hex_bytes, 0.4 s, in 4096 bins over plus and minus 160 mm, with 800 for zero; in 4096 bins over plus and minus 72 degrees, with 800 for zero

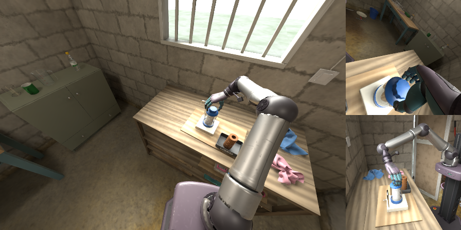R 283 581 566, 0 100 1, -100 0 3, 65, tips 15 7 124, 21 87 126, 4 87 125, -12 86 122, -27 88 109. Base. Camera 797, 0 75 66, 100 0 0

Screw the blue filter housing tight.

8007FD7F58057FE654542800800800800800800800800800800800800800800800800800800
